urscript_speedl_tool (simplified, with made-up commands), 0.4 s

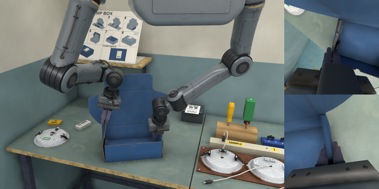R 78 649 1099, -2 94 35, 99 -3 16, 14. L -163 532 1041, -25 97 -3, 96 25 15, 7. Base. Camera 687, 0 36 93, 100 -1 0

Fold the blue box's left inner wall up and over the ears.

right: speedl(in_tool([0.000, 0.000, 0.000, 0.00, 0.00, 0.00]), a=5)
right: rq_move(232)
left: speedl(in_tool([0.001, -0.088, 0.103, 0.26, 0.00, 0.02]), a=5)
left: rq_move(255)
set_base([0.000, 0.000, 0.000])
